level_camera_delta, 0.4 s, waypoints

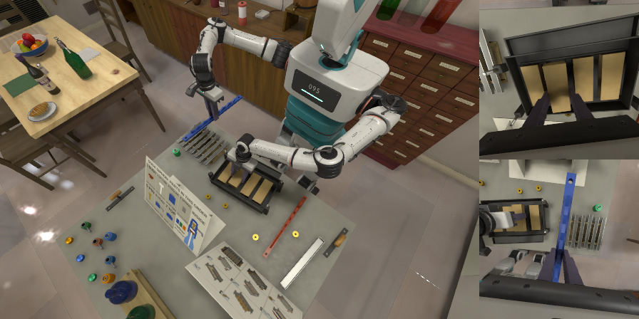R -148 672 628, 0 100 0, -72 0 69, 19. L -49 891 425, -17 98 -9, 83 10 -55, 49. Base. Camera 986, -4 86 51, 100 5 0

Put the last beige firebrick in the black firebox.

R501498500500500500481 L501514501500500500490 B500500500
